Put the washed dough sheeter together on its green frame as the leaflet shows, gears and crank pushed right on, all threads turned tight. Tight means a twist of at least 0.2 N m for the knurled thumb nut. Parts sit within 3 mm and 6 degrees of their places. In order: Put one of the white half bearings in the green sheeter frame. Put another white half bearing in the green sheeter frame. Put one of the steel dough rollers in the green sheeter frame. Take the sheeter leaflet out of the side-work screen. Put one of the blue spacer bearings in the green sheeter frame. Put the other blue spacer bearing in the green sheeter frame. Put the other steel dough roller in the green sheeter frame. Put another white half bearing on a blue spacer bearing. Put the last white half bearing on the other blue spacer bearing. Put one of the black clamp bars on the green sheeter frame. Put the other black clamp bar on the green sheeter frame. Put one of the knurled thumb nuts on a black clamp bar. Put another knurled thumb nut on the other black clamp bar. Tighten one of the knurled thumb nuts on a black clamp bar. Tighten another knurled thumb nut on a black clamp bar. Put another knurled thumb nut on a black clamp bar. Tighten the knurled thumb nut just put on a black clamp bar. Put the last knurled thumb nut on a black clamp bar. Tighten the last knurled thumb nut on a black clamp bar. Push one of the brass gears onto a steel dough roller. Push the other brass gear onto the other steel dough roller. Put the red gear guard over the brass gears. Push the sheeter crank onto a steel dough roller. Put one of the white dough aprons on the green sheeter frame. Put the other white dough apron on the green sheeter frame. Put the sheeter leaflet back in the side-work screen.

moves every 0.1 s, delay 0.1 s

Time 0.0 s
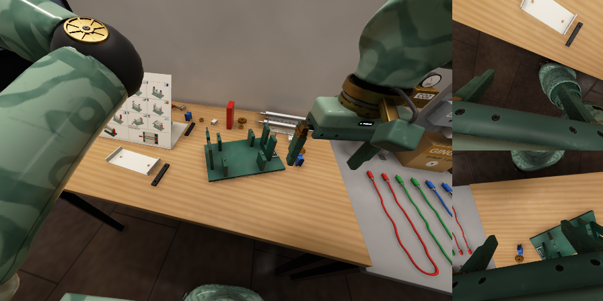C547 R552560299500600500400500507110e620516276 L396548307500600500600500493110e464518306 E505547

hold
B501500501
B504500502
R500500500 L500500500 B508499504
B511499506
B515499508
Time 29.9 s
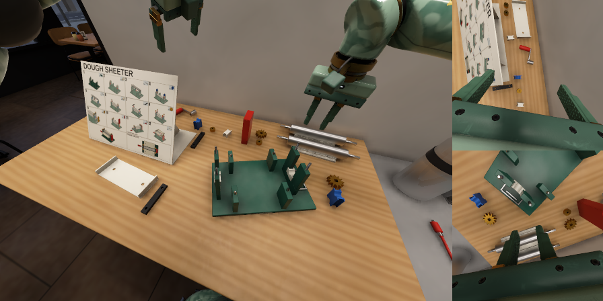C547 R563560334498600505419495558029e615517280 L470525382471585545564482575110e447499299 E505547

R521500535492552501500
R522510535492552499500
R522520535492551497500
R520532532492548496500
R518542529493543496500
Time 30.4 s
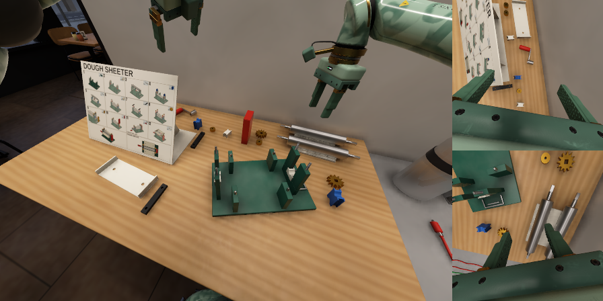C547 R573564353495599491499509600058e603519290 L470525382471585545564482575110e447499299 E505547

R513547520495530496500
R508548511498517497500
R504546504500508498500
R502542501
R501530499
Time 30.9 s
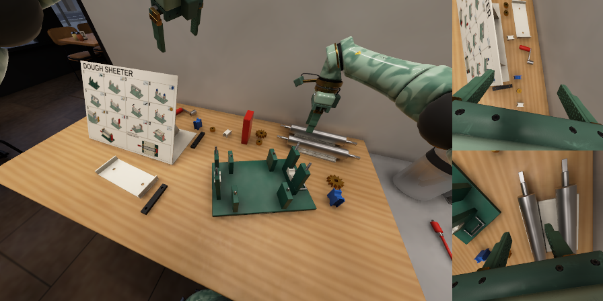C547 R578586361493599485538516591058e592533297 L470525382471585544564482575110e448499299 E505547

R500518499
R499507499
hold
hold
hold
R505503498
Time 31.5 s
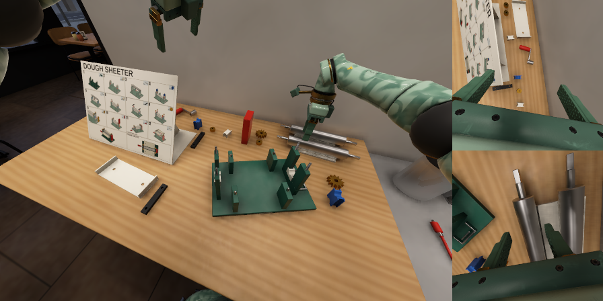C547 R578595361494599486539516591058e593537297 L470525382471585544564482575110e448499299 E505547

R510507495e510508496
R516513492
R520517489
R519519489
R516518490
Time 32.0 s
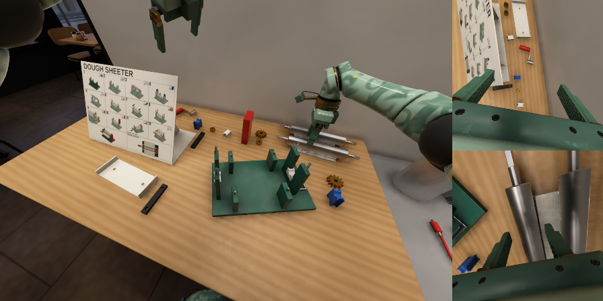C547 R584600358494599486539515591058e599541295 L470526382471585544564482575110e447500300 E505547

R510513492
R505508495
R502503498
hold
hold
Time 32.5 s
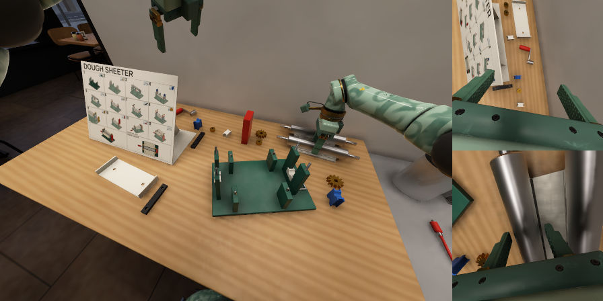C547 R589607355494599486539515591058e604545292 L470526382471585544564482575110e447500300 E505547

R500499499500500500470
hold
hold
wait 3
R500492499
R500482499
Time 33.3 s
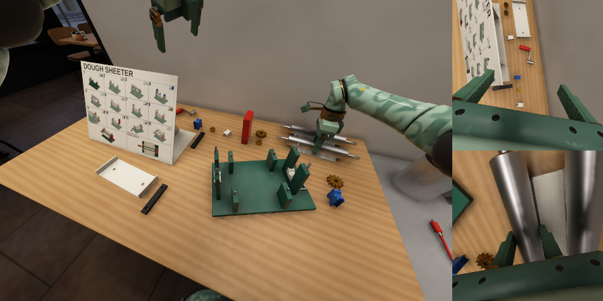C547 R589607355494599486539515591040e604545292 L470526382471585544564482575110e447500299 E505547

R500466500
R499453499
R495448497501500500500
R489448494501498501500
R477450487502495501500
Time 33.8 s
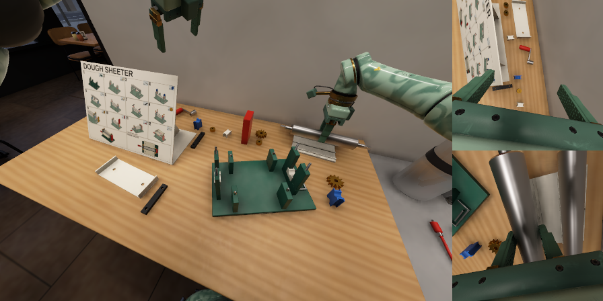C547 R589590355494599486538515591040e606535291 L470526382471585544564482575110e447499299 E505547

R465451480504493500500
R457454474505492500500
R454461472505491501500
R453474471505490501500
R453487472505490500500
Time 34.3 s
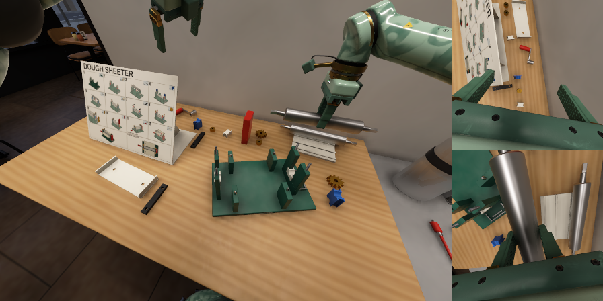C547 R571568344496600493526508596040e610524286 L470526382471585544564482575110e448500299 E505547

R453494472505490500500
R452496471505490500500e492504507
R452496471505489500500
R453497471505489499500
R453497472505490499500
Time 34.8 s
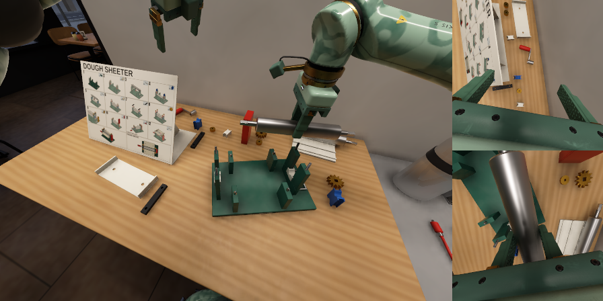C547 R547565329497600502508498600040e608524288 L470526382471585544564482575110e448499299 E505547

R455499473505491499500
R464508478504492499500
R474518484503494500500
R486523490
R494521495
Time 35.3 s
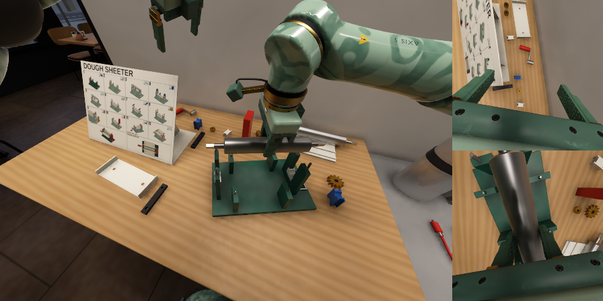C547 R528569317499600510493490599040e598525294 L470525382471585544564482575110e448499299 E505547

R498512498500499500500
hold
hold
hold
R501500499
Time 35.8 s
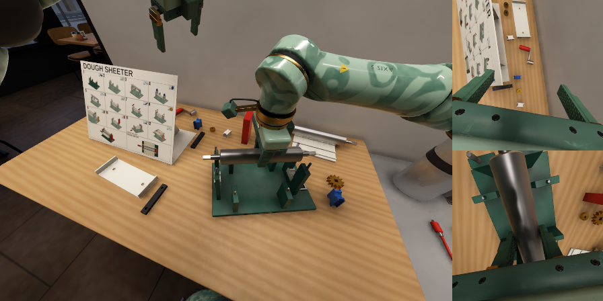C547 R526576316498600510492490599040e597529295 L470525382471585544564482575110e448499299 E505547

R502504499
R502509498
R500514498
R500521499
R500526499e501521501
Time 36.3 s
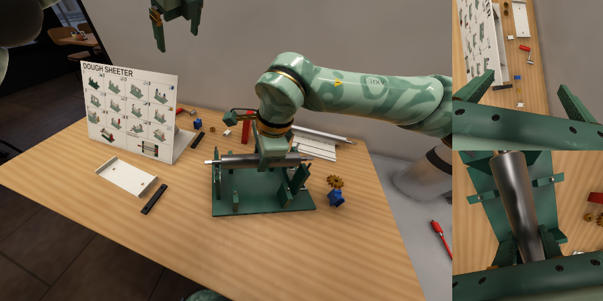C547 R527582316498599510492490599040e598532295 L470525382471585544564482575110e447499299 E505547

R500525499e502521500
R500520498e500515500
R500512498e500508500
R500507498e500504500
R500503499
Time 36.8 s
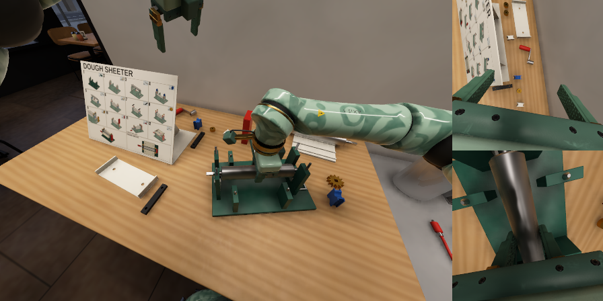C547 R527593316498599510492490599040e598541295 L470526382471585544564482575110e447499299 E505547

R500503499
R499504499
R499505499
R500503499
R500500499
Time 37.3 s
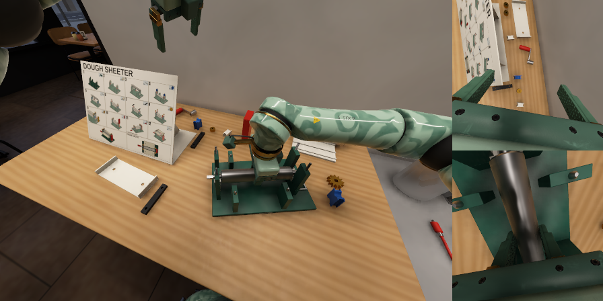C547 R527597316499599510492490599040e598543295 L470526382471585544564482575110e448499299 E505547

hold
hold
R500502499500500500515 L494502493499500499500
L486506484497501498500
L474512472494501497500
R499498499 L464518461492501496500
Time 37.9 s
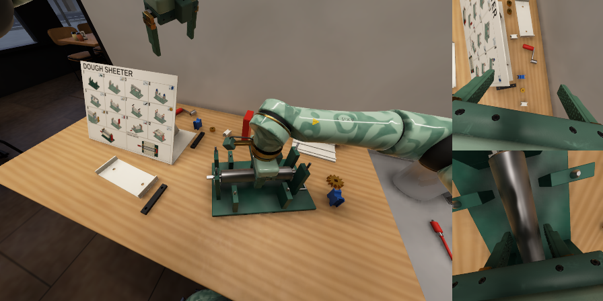C547 R527598316499599510492490599055e598544295 L467527379472586543564483575110e441498299 E505547

R500492499 L458522454490502495500
R500482499 L456522451489502494500
R500469500 L455522450488502494500e438515477
R500459500 L456522450488502494500e443518474
R500455500 L455523450489502495500
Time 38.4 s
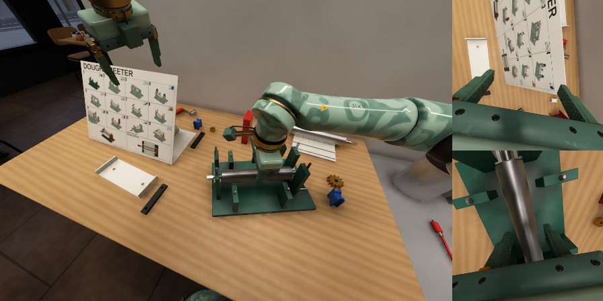C547 R527588316498599510492490599055e598539295 L444539353483594528566490575110e407501289 E505547

R499454500 L456522450489502495500
R499453499 L456522450488502494500
R500455499 L456522451488502494500
R500469500 L456522451489502494500
R500485500 L458521453490502495500
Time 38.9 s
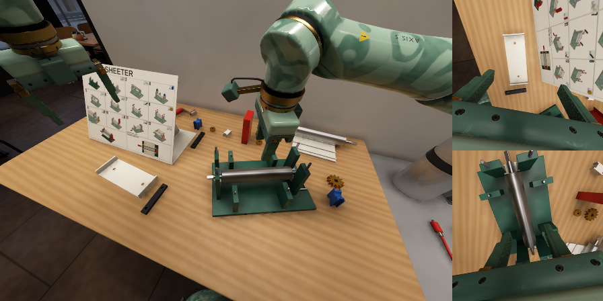C547 R527567316498599510492490599055e597524294 L424550330493599512568496573110e382513270 E505547

R500495500 L467517463491502496500
L477512473493501497500
L488505486
L496501495
hold
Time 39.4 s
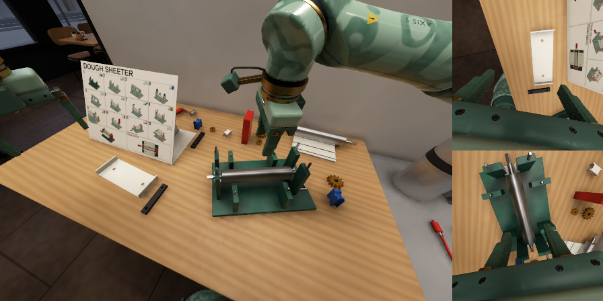C547 R527563316499599510492490599055e597521293 L409558313500600501570499572110e372525255 E505547

hold
B501501501
R500499499 B503508508
B507521520
B512535534
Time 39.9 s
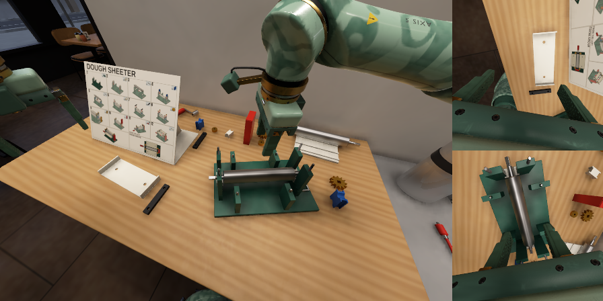C547 R526563316498599510492490599055e596521294 L408558313499600500570500572110e371525255 E505547

B516545545
B517552551
R500499499500501500500 B517554552
R500499498 B517550549
B515541541
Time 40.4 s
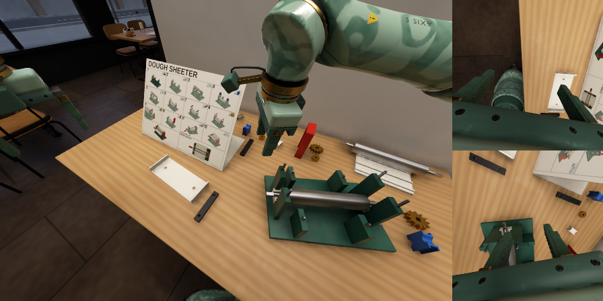C547 R527563316499599510493490599055e601521290 L409558313500600500570500572110e375525256 E505547

B510529529
B505515514
L503497497 B503507507
B506508509
B511514516
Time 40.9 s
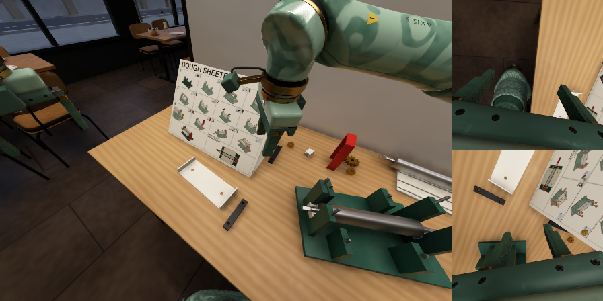C547 R527563316498599510493490599055e597521293 L408558313500600500570500572110e371525255 E505547

B515520523
B518525529
B520529534
B521532537
B522533538
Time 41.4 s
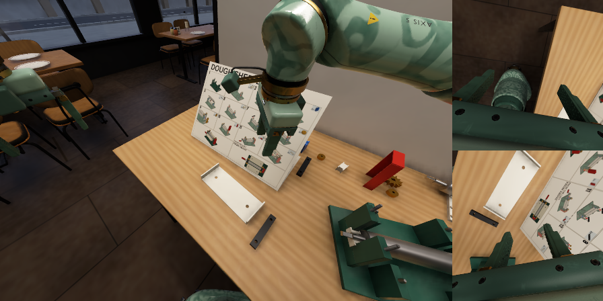C547 R527563316498599510493490599055e599521291 L408558313500600500570500572110e373525255 E505547

B523533538
B522531535
B519527531
B515522526
B512517520
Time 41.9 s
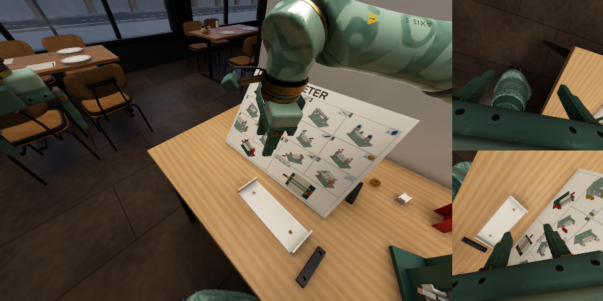C547 R527563316499600510493490599055e599521291 L409558313500600500570500572110e374525255 E505547

B508510512
hold
hold
hold
hold
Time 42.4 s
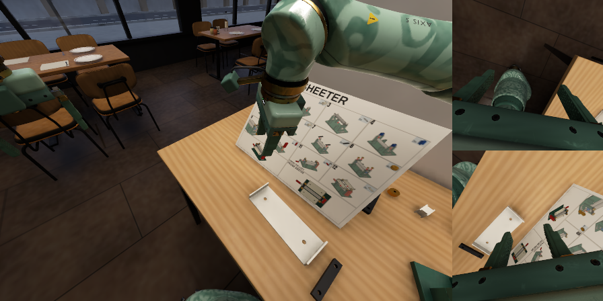C547 R527563316498599510493490599055e596521293 L408558313500600500570500572110e371525255 E505547

hold
hold
hold
hold
hold
R500492500
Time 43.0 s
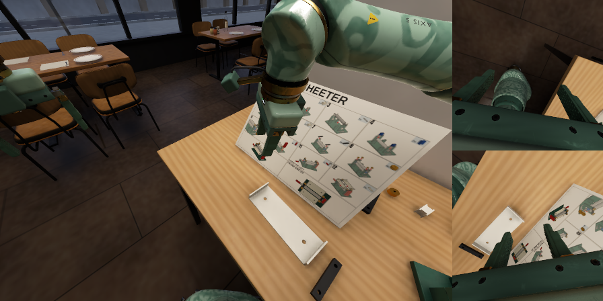C547 R527563316499599510493490599055e597521293 L408558313500600500570500572110e372525255 E505547

R500482499
R500469499
R502459501500501501500
R510456506499505503500
R521460512498511507500
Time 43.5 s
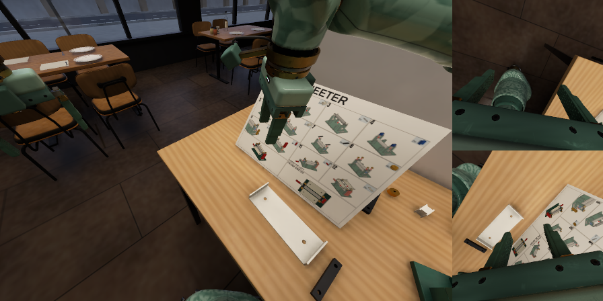C547 R527551316498599510493490599055e596514291 L408558313500600500570500572110e372525255 E505547

R536472521496518512500
R548484527494524516469
R554494530492526518500
R556498532490527518500
R555499532488527517500
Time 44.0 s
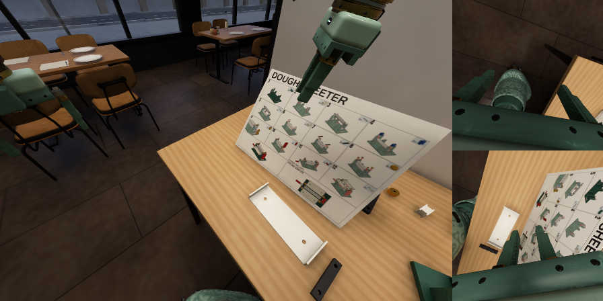C547 R546538328477597504528502596024e610515284 L408558313500600500570500572110e371525255 E505547

R555499531487526516500
R555499531486525515500
R553499530485524514500
R542500524487519511500
R528501517490513508500
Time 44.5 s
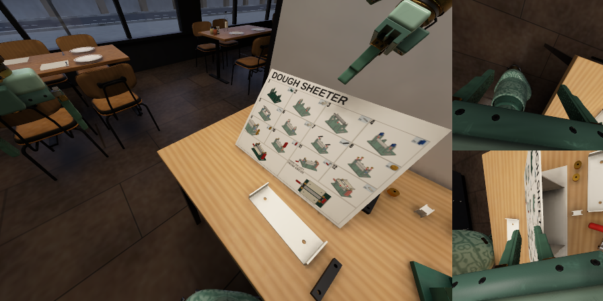C547 R575537345449586497562539569024e614519282 L408558313500600500570500572110e371525255 E505547

R510505509494507504500
R498508503
R495507500
hold
hold
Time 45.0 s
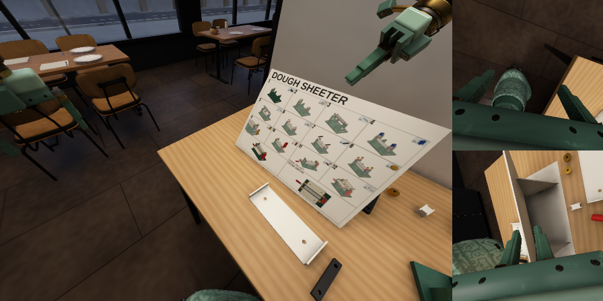C547 R581540350442581495566550556024e611520284 L408558313500600500570500572110e372525255 E505547

hold
R495496499
R491494498
R489497498
R491502498
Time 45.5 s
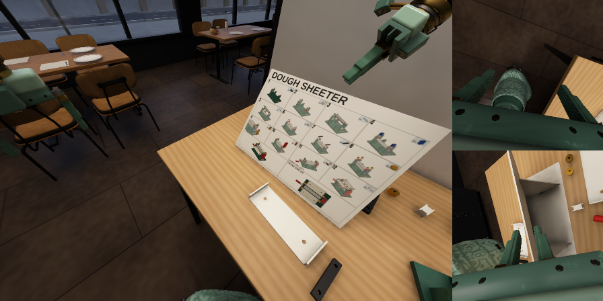C547 R579539350442582495566550556024e611520285 L408558313500600500570500572110e372525255 E505547

R495503499
hold
hold
R499505496501499501500
R498511493
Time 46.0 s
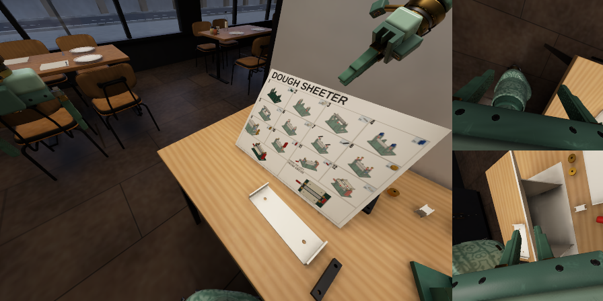C547 R577540350442582495566550556024e612521284 L408558313500600500570500572110e372525255 E505547

R495515494
R491515497e506517498
R489514499
R491511499
R495506499
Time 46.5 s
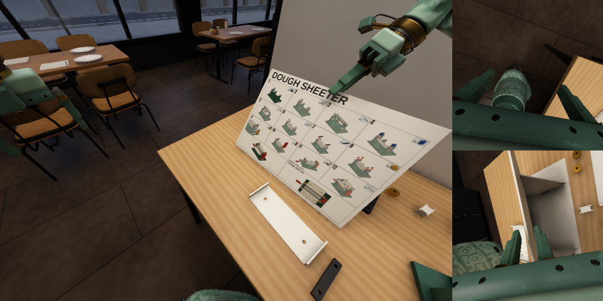C547 R573547348442581496565550557024e616528283 L408558313500600500570500572110e372525255 E505547

R498501499501500501500
hold
R500500499500500500477
hold
hold
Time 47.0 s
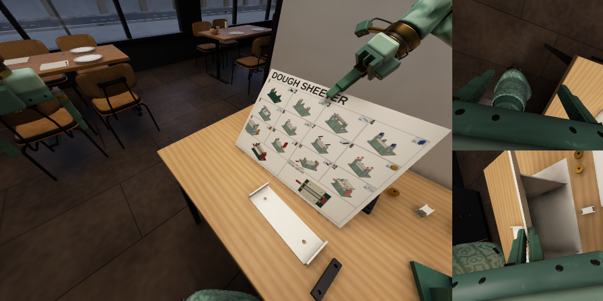C547 R572548347442581496565550557006e616530283 L408558313500600500570500572110e372525255 E505547

hold
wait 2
R500492500
R498482500500501499500
R489472501500506498500
R478469503499513497500
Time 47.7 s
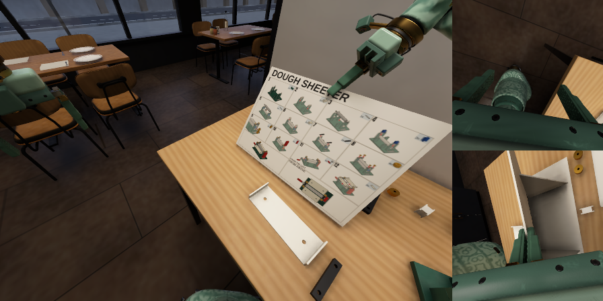C547 R572545347442582496566549557003e615527283 L408558313500600500570500572110e371525254 E505547

R461479507498522495500
R446491510497530493500
R438498512498535493500
R435499512499537495500
R435499511501538497500
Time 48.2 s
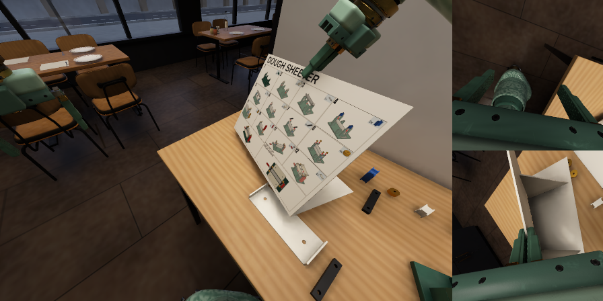C547 R554537351453587514587543525003e607524288 L408558313500600500570500572110e371525255 E505547

R435499511503538499500
R435498512505538501500e447494520
R436497512506537502500
R439497510507535504500
R445499509508531505500e442483503
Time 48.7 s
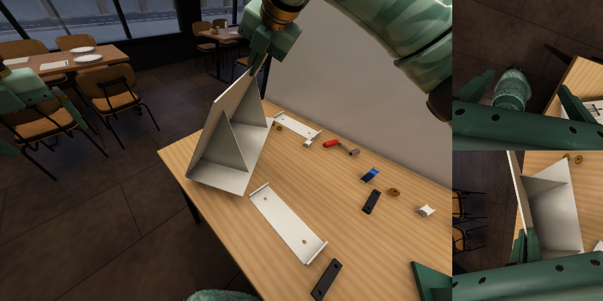C547 R516537358481587545580541456003e582520298 L408558313500600500570500572110e372524254 E505547

R460510506507522504500e458488500
R477519504505513502500e477498500
R491519502502506501500e491503501
R499511501
R501504498
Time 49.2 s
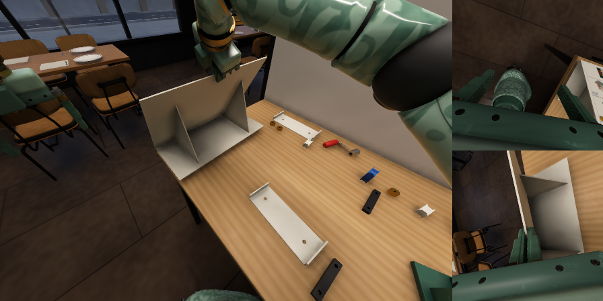C547 R498544361495582558557549435003e563517298 L408558313500600500570500572110e372524254 E505547

hold
hold
R500499500
hold
R500500499
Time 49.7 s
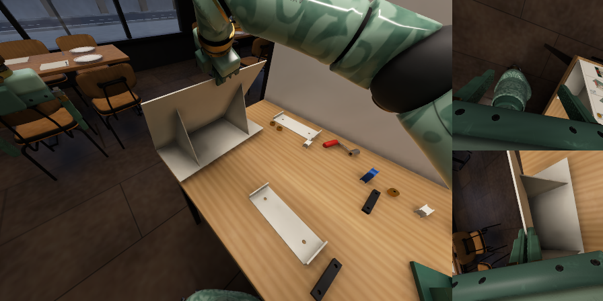C547 R498545361496582557558549435003e564518299 L408558313500600500570500572110e372525255 E505547

R500502499
R500505499
R501506499
R501506499
R500505499
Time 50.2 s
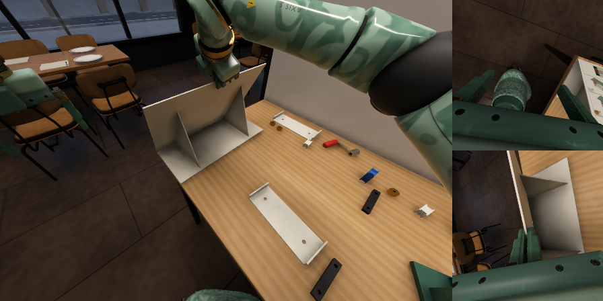C547 R498548361496582558558549435003e564519299 L408558313500600500570500572110e372525255 E505547

R500503499
hold
hold
R500500500501500499515 L500492499
L500482499e502497504
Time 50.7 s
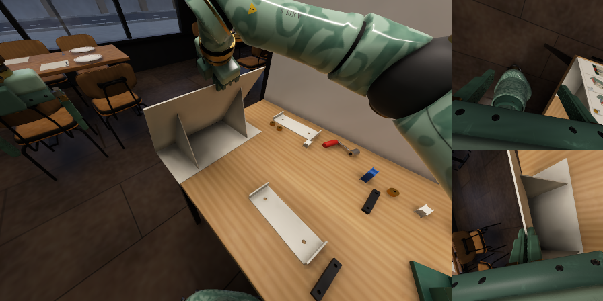C547 R498549361494582557557550435003e565520300 L408558313500600500570500572110e372525255 E505547

L501469500e505488506
R501498498 L501460500
R501492494 L500453499
R501484489 L500454499
R501470486 L500460499500499500500
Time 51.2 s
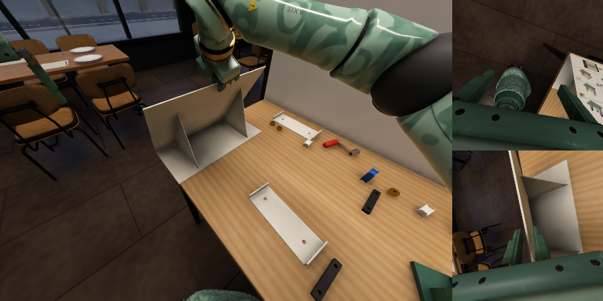C547 R498547360495581558557550435018e565519299 L408539313500600500570500572110e374517257 E505547

R501461486 L501471499500497500500
R501468490 L500492499500495500500
R500482495 L500510499500494500500
R499493500 L499513500500495500500
L500505500
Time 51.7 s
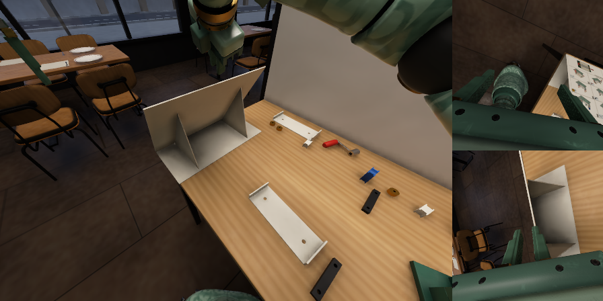C547 R498534355495581558558550435018e565510296 L409533313500600500564500577110e377510257 E505547

hold
hold
B500500499
B498497491
R501499499 B495492477
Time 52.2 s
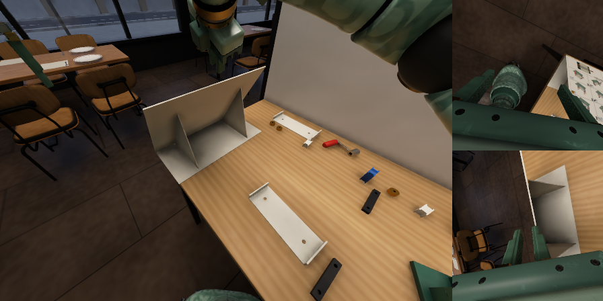C547 R498533355495581558558550435018e565510296 L409533313500600500563500577110e376511257 E505547

B491486461
B487482447
B484479437
B483477432
B483477431
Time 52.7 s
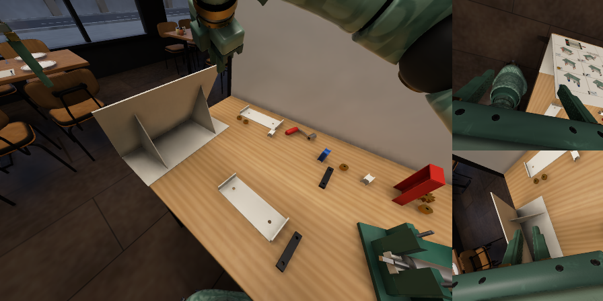C547 R498533355495581558558550435018e561510298 L409533313500600500563500577110e374511255 E505547

B483478434
B486480443
B489484456
R498500500 B493490470
B497495485
